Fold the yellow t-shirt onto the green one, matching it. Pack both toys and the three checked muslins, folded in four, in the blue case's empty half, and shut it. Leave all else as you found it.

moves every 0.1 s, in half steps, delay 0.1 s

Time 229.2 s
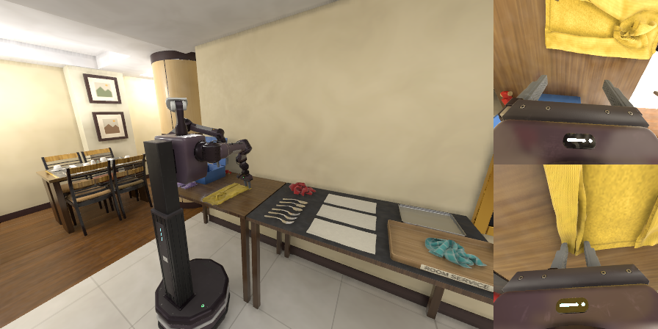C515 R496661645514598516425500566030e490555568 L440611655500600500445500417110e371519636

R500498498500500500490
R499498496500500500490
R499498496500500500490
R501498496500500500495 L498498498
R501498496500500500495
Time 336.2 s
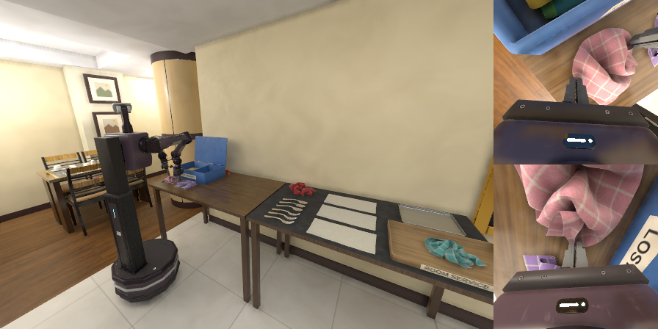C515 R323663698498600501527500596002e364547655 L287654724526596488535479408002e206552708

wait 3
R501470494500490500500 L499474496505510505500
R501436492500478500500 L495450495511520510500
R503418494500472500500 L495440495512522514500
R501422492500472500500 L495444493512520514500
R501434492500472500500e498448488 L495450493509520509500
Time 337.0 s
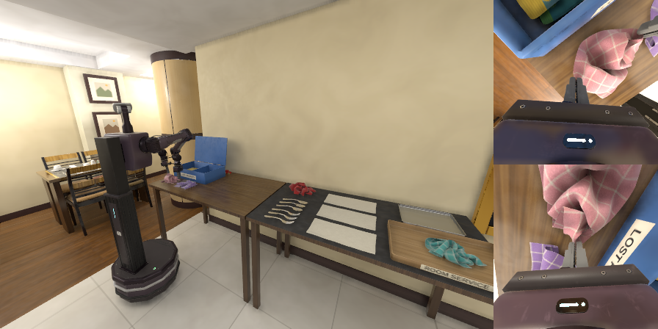C515 R323650697498600501510500599002e367536651 L286644724518598493523489403002e208544708

R501446492500472498500e495456489 L493456493505518505500
R501450490500470498500e497464490 L491458493504518503500
R502452488498470500500 L493458491504518503500
R501452490500470500500 L493458489504518503500
R499450490500470500500 L493460489504518503500
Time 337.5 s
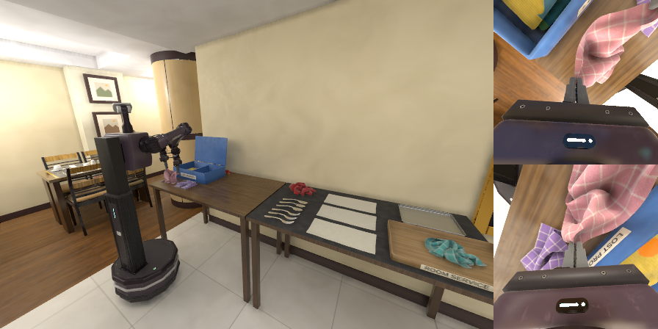C515 R323635695499600500482500598002e367524647 L284631722513599495506495400002e207537707

R500450488500470500500 L493458491504516503500
R502452488500470498500 L493458491504516503500
R501452490500470498500 L493458491504518503500
R501450490500470500500e493464481 L493458491504518503500e503472492
R501450490500470500500 L493458491504518503500
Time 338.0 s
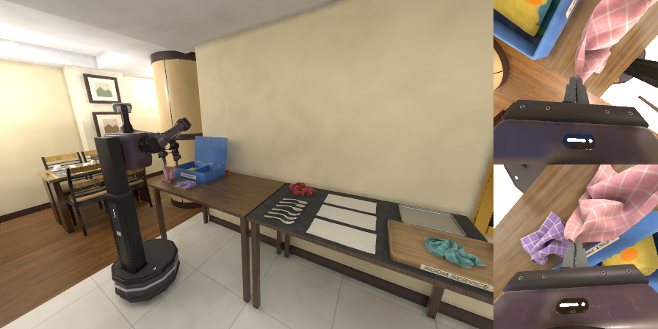C515 R323621692500600500454500589002e367515641 L282620720510599497489498401002e205530705

R502448488500472498500 L493456491504516503500
R500438486503474496500 L493442491506514503500e500456484
R500428486505476495500 L493428491508512501500e498438473
R500422484507478495500 L491420489510510501500e494438469
R500422482507478495500 L489420488510508501500e494444467
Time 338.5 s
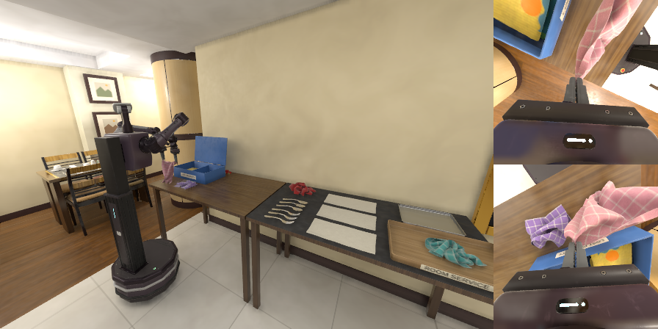C515 R323604690503600503433499574002e366504632 L280604719508600502476504403002e203517699

R498422484505478493500 L491422491510510501500e497442463
R500422486505478493500 L491424491510510501500e497446461
R500422488507478495500 L493422491510510501500e497452463
R500428486505480495500 L493428491508510501500e499454460
R499454490503486496500 L495454493e502468472
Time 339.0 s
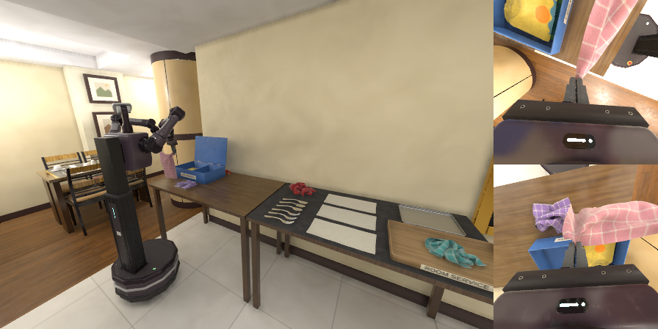C515 R323582686507599511419499559002e363493619 L277582716508599510467513407002e200502687

L499484496e505490493
R500500500500500500500 Le508500503
hold
L500500498502500500500
hold
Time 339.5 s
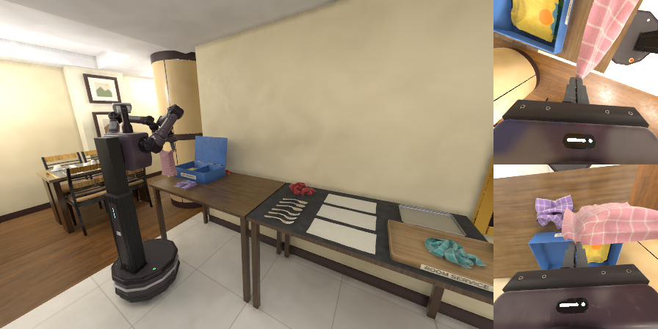C515 R323579686508599511417500555002e363493618 L277579716508599511466513407002e200501686

R499496494
R499496494
hold
hold
hold
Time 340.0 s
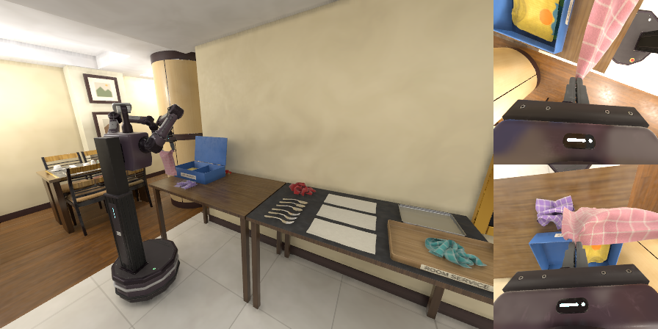C515 R323578685508599511417500556002e363493618 L277579716508599512466514407002e200501686

hold
hold
hold
R503480494502494498500 L496478487502496498500
R507460495503490496500 L493460479503492496500
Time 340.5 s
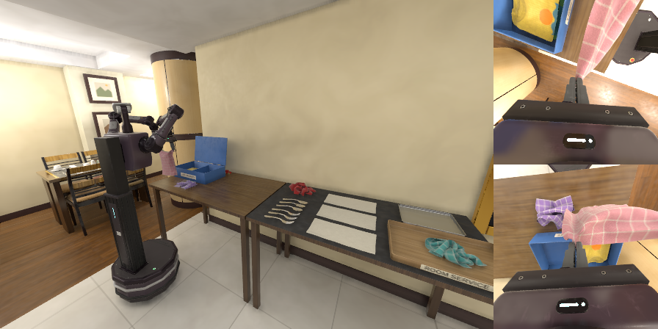C515 R323578685508599512416500555002e363492617 L277578716508599512466514407002e199500685

R505452491503490496500 L492454473503490496500
R503456490503490496500 L493456475502490498500
R503474494 L496472485502492498500
hold
hold
